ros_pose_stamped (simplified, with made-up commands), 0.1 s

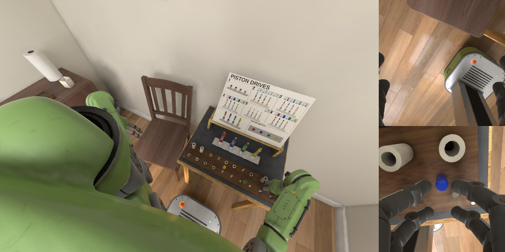R 382 -287 32, 0 0 -100, -13 -99 0, 21, tips 19 -18 147, 18 18 147, -18 19 146, -18 -18 146. L 258 504 184, 0 0 -100, 51 -86 0, 126, tips 18 74 147, 18 -74 147, -18 -74 147, -18 74 147. Base. Camera 94 34 825, 49 26 -84, 47 -88 0
right_pose: {position: {x: 0.3820, y: -0.2868, z: 0.0319}, orientation: {x: 0.998, y: -0.066, z: 0.000, w: 0.001}}
right_gripper: {position: 0.0206}
right_thumb: {thumb_x: 0.0187, thumb_y: -0.0183, thumb_z: 0.1467}
right_index: {index_x: 0.0184, index_y: 0.0183, index_z: 0.1465}
right_middle: {middle_x: -0.0184, middle_y: 0.0187, middle_z: 0.1463}
right_ring: {ring_x: -0.0184, ring_y: -0.0182, ring_z: 0.1464}
left_pose: {position: {x: 0.2582, y: 0.5036, z: 0.1837}, orientation: {x: 0.965, y: 0.262, z: 0.001, w: 0.001}}
left_gripper: {position: 0.1261}
left_thumb: {thumb_x: 0.0184, thumb_y: 0.0740, thumb_z: 0.1466}
left_index: {index_x: 0.0184, index_y: -0.0741, index_z: 0.1465}
left_middle: {middle_x: -0.0184, middle_y: -0.0741, middle_z: 0.1465}
left_ring: {ring_x: -0.0184, ring_y: 0.0741, ring_z: 0.1465}
base: {forward: 0.0000, left: 0.0000, turn_left: 0.000}

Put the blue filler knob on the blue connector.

right_pose: {position: {x: 0.3824, y: -0.2878, z: 0.0265}, orientation: {x: 0.998, y: -0.066, z: 0.001, w: 0.001}}
right_gripper: {position: 0.0175}
right_thumb: {thumb_x: 0.0187, thumb_y: -0.0153, thumb_z: 0.1467}
right_index: {index_x: 0.0184, index_y: 0.0153, index_z: 0.1465}
right_middle: {middle_x: -0.0184, middle_y: 0.0167, middle_z: 0.1463}
right_ring: {ring_x: -0.0184, ring_y: -0.0162, ring_z: 0.1464}
left_pose: {position: {x: 0.2585, y: 0.5040, z: 0.1847}, orientation: {x: 0.965, y: 0.262, z: 0.001, w: 0.001}}
base: {forward: -0.0001, left: 0.0000, turn_left: 0.000}
